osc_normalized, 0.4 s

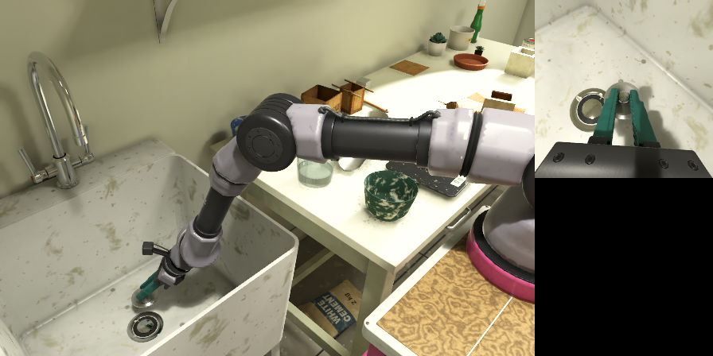R 907 264 64, 49 45 -75, 67 -74 0, 19. Camera 153 536 966, 59 -55 -59, -68 -73 0

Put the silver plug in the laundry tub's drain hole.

[-0.043, 0.034, -0.003, 0.000, 0.000, 0.001, 0.99]
